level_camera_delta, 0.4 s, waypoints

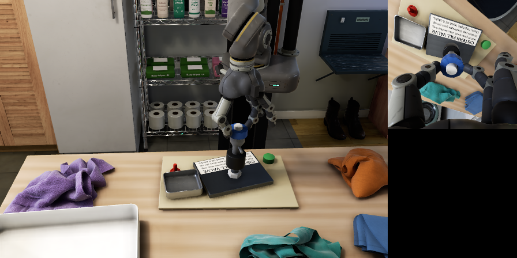R 125 553 869, 3 100 1, 86 -3 51, 44, tips 0 -35 175, 30 101 174, 0 32 178, -30 95 176. Camera 749, 0 54 84, 100 -1 0

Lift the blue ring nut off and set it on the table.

R498470498500502500485t500531489i500506496m500455480r500500500
